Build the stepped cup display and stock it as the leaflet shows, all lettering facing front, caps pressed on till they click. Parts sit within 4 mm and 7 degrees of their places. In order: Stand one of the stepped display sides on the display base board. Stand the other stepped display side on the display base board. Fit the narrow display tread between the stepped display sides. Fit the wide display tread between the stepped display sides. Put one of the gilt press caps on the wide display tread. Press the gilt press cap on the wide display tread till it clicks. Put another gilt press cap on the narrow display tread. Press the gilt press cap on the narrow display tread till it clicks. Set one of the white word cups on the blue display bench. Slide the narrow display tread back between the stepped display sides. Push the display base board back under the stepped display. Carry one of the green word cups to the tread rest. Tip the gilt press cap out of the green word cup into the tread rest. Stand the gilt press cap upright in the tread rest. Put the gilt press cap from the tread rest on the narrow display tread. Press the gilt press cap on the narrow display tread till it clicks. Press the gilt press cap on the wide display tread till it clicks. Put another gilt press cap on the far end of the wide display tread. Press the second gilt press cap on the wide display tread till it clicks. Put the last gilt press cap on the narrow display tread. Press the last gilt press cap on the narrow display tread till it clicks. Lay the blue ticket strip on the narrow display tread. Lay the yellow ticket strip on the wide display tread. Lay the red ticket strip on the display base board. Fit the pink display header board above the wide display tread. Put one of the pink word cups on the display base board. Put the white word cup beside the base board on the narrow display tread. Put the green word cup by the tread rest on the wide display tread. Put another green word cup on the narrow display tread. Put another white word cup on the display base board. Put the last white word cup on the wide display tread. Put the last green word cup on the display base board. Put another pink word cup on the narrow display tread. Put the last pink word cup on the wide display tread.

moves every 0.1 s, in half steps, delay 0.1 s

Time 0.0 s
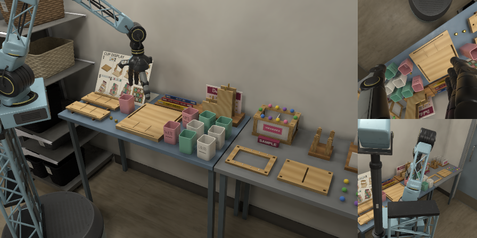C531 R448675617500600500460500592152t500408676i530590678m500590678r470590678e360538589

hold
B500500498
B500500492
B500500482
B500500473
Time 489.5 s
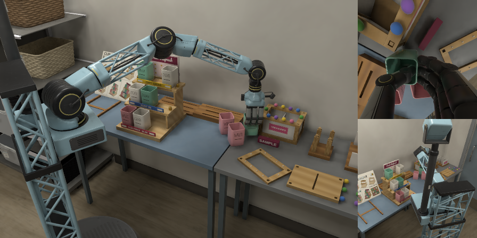C531 R588718608501600500498500400000t500486675i530508677m500508678r470508678e477614613

R498420498
R490434499500502502500
R474446502500504502500
R442454506500508500500e450448533
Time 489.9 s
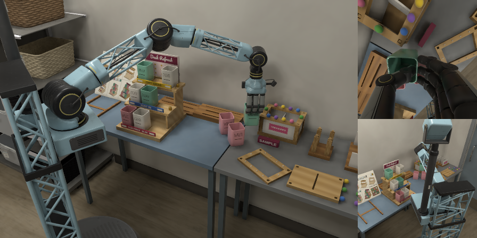C531 R587703608500600500497500400000t500486675i530508678m500508678r470508678e473606612

R414458508500510500500e426432547
R392464511502510500500e414422546
R388470509502510500500
R388480509500512502500
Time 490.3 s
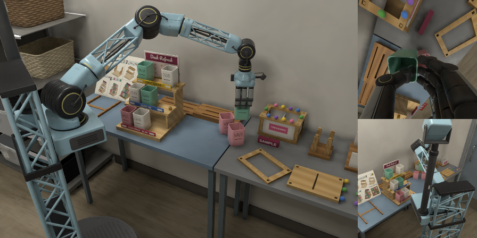C531 R568695610501600501490502401000t500486675i530508678m500508678r470508678e455590622

R388482509500512502500
R386484510500512502500e411442525
R386484508500510502500e408446523
R386486510500510502500e409450517
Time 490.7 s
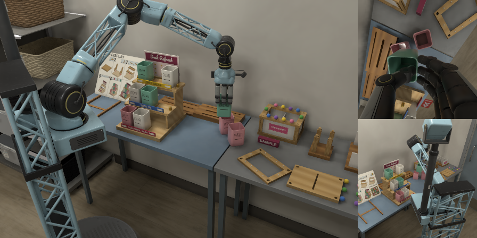C531 R545692611501600502481502402000t500486675i530508678m500508678r470508678e436577627

R387488512500512502500
R386488510500512502500
R386488510500512502500
R386488510500510500500e407456497
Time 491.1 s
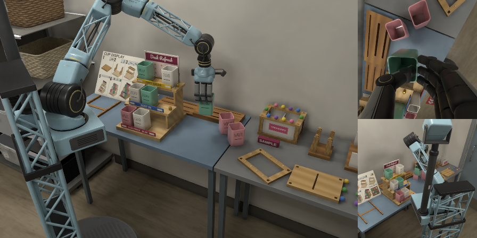C531 R521690613501600503473503404000t500486675i530508678m500508678r470508678e417566627

R388488509500510500500e404458495
R386488510502512500500e405460487
R386490510502512502500
R388492509500510502500
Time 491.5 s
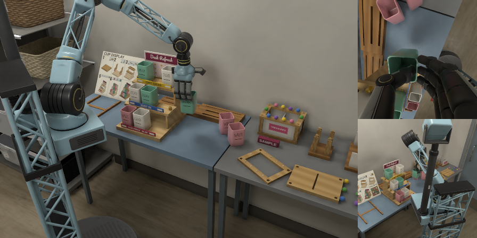C531 R497688615502600504465505406000t500486675i530508678m500508678r470508678e396557624

R392494509500510500500
R394498511500510500500
R396500508502510502500e425462452
R398506508502510502500e435460442
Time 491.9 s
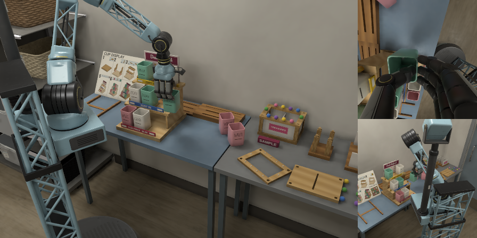C531 R477687617503600504459505409000t500486675i530508678m500508678r470508678e381551620

R400514508502510500500e437470452
R420526507500508500500e453490480
R452536507500506502500
R484556502
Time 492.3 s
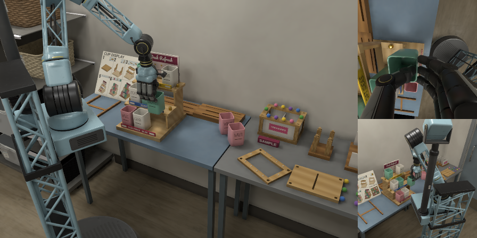C531 R457691618503600505453506412000t500486675i530508678m500508678r470508678e368545611

R498576498
R500580498
R500570500e544532542
R502552498
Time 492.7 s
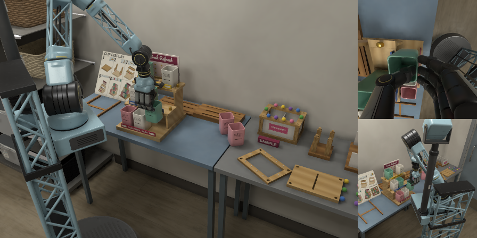C531 R455705619502600505452505413000t500486675i530508678m500508678r470508678e376550619

R500538498
R500524498
R500516498
R500508500
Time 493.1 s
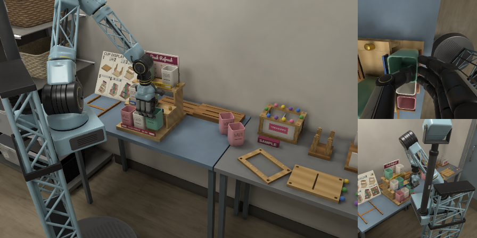C531 R455714619502600505452505413000t500486675i530508678m500508678r470508678e381555624

R500504500
R500502500
hold
hold
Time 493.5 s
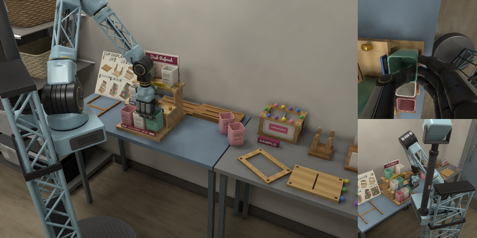C531 R455716619502600505452505413000t500486675i530508678m500508678r470508678e383556625

hold
R499500504496500501500
R497506510492500503500
R497516508492500503500
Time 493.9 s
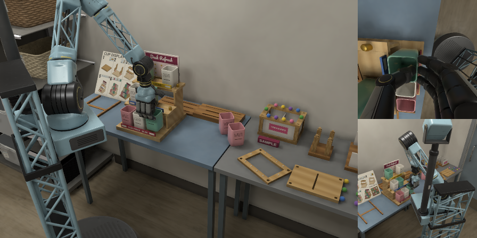C531 R455716619502600504452504412000t500486675i530508678m500508678r470508678e382557626

R498524502
R500522498
R500514498
R500508498
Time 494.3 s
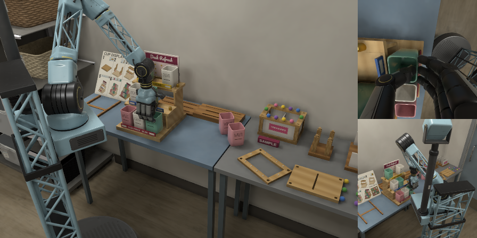C531 R454721620501600500452500412000t500486675i530508678m500508678r470508678e382562631

R500506498
R500506498
hold
hold
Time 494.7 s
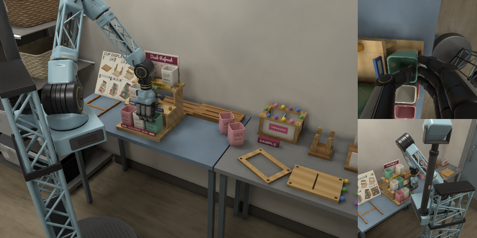C531 R454722620501600501452501412000t500486675i530508677m500508678r470508678e383562631

R500502498t500512495i500494498m500493497r500493498
R500498498t500500501i500499500m500499500r500499500
Rt500499500i500501500m500501500r500501500
hold
Rt500500499i500501500m500501500r500501500
Rt500500499i500501499r500501499
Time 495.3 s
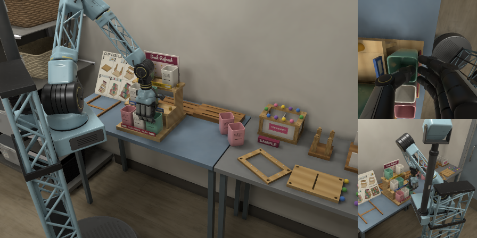C531 R454721620501600501452501412002t500484676i530510678m500510678r470510678e383562631

Rt500496500i500505500m500505500r500505500
Rt500490500i500510500m500511500r500511500
Rt500487500i500512501m500512500r500512501
Rt500492500m500509500r500509500
Rt500497500
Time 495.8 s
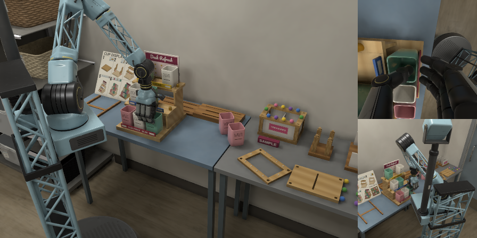C531 R454721620501600501452501412018t500476676i530518678m500518678r470518678e383562631

Rt500502500
R500482500
R500460500
R502448500500498500500
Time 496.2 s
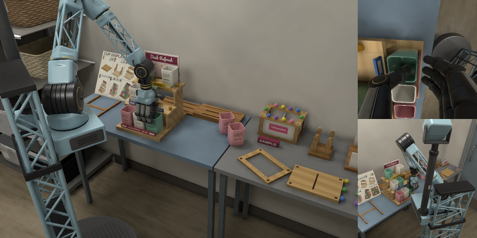C531 R454719620501600501452501412025t500474676i530523678m500523678r470523678e381559628

R506448499500494500500e472476476
R529446494498490500500e489480479
R557440488498488502500e513482480
R584446480500486502500e541492488
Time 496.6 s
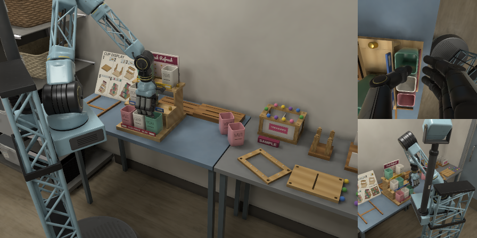C531 R456709619501600501455501410024t500475675i530523678m500523678r470523678e378555624

R600462478500484500500e562502497
R606480477498482500500e578512507
R610490477498484500500e586520510
R610496475500484500500e588524510
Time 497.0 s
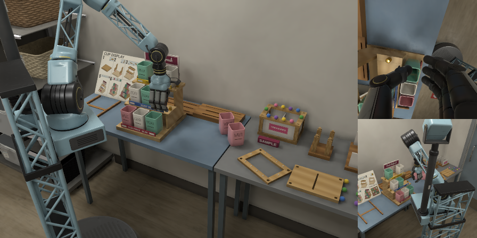C531 R476700615500600500466500406024t500475675i530523678m500523678r470523678e390555623

R610500475502484500500e590528508
R608504477502484500500
R610508475500484498500
R608508475500482498500
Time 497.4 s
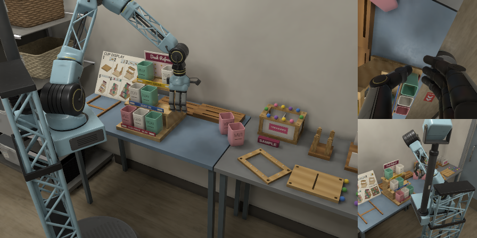C531 R499700610499600500477500403024t500475675i530523678m500523678r470523678e409561625

R608508475500482500500
R608508477502484500500
R608510477502484498500
R608510475502484498500e583544488
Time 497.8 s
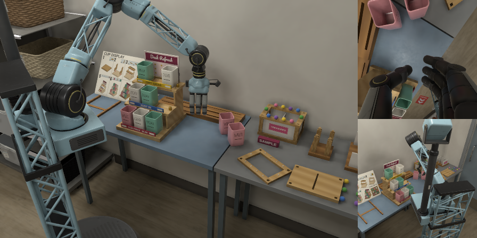C531 R522702605499600500490500401024t500475675i530523678m500523678r470523678e429569624

R608512475500484498500
R608514477500484498500
R606518477502484498500
R606522477502484498500
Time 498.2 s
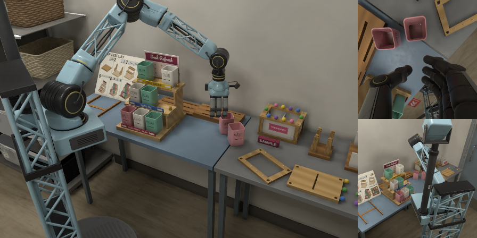C531 R545704600499600499502499400024t500475675i530523678m500523678r470523678e447579621

R604528477502484498500
R586536482502486498500
R561542487502488498500
R531542494502492498500e531540494
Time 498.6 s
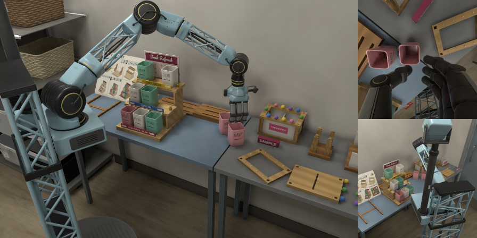C531 R566710596499600500513500401024t500475675i530523678m500523678r470523678e464591614

R512538498
R500530500
R498518500
R498510500
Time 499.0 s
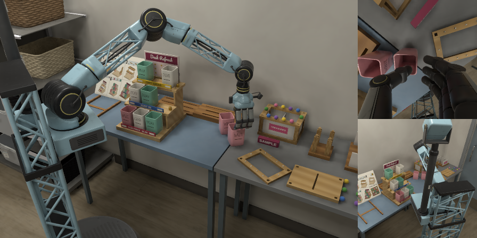C531 R570718595499600500517500401024t500475675i530523678m500523678r470523678e469598613

hold
hold
hold
R496518501t500502500i500497500m500497500r500498500
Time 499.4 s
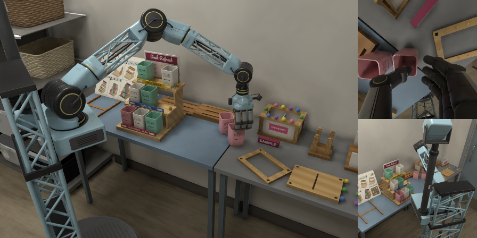C531 R570719595500600500517500401024t500475675i530523678m500523678r470523678e469598613

R494538501498500500500t500504500i500494500m500494500r500495500
R494546499
R498538500t500504501i500494500m500494500r500495500
R498526498t500504501i500494500m500494500r500495500
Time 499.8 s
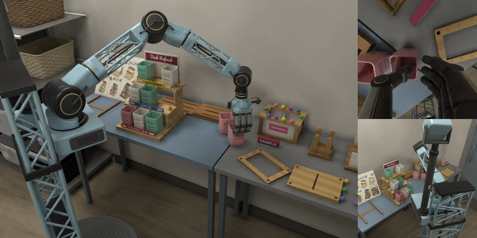C531 R569726595500600499517499401016t500478675i530518678m500518678r470519678e470602614

R500516500t500504500i500494500m500494500r500495500
Rt500506500i500494500m500494500r500495500
Rt500506500i500494500m500494500r500495500
Rt500505500i500495500m500495500r500495500
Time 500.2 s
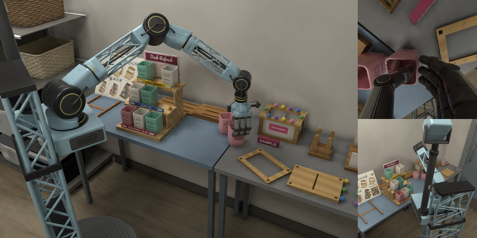C531 R569730595500600499517499401006t500482676i530512679m500512678r470514678e471603614

Rm500499500r500495500
Rt500506497i500496498m500496498r500498499
Rt500515493i500491496m500491496r500494497
Rt500524488i500486494m500486494r500490495
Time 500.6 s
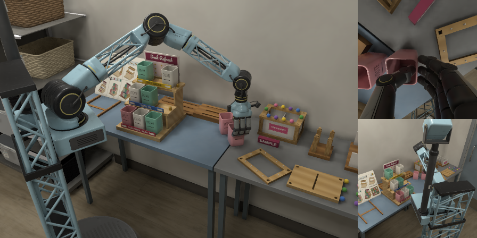C531 R569729595500600499517499401001t500485676i530509679m500509679r470510678e471603614

Rt500525486i500486493m500485493r500488494
R498496500t500525487
R498480500500502500500
R496460501502504500500
